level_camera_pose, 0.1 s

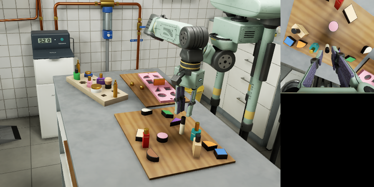R 172 442 863, 0 100 0, -74 0 67, 25. Base. Camera 545, 2 41 91, 100 -5 0
R543610466500600500426500567025 B500500500

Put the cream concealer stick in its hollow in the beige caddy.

R543614466
